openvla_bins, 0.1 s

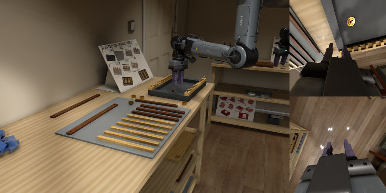R 855 -209 1621, 9 77 63, 96 -23 15, 40. L 176 -76 1361, 0 95 33, 82 -19 55, 31. Base. Camera 469, 0 -95 -32

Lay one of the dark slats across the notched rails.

128 128 128 128 128 128 109 118 131 118 128 106 120 85 128 128 128
